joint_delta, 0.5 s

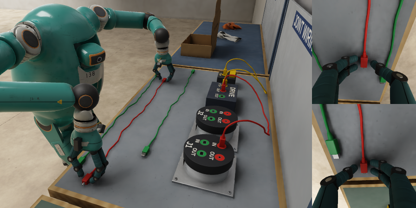R joints 38 88 -37 115 77 -87 38, 368 -442 22, -1 -18 -98, 100 -1 -1, 28, tips 0 -23 145, 12 22 147, -12 22 147. L joints 58 71 -53 123 74 -96 62, 376 290 24, 2 16 -99, -100 2 -1, 28, tips 0 24 146, 12 -22 147, -12 -22 146. Torso joints 475. Base. Camera 719 -854 539, -28 82 -49, 95 32 -1

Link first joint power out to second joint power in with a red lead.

R501492496495492497504500t500501500i500500500m500500500 L493495495495488507499501t500500500i500500500m500499500
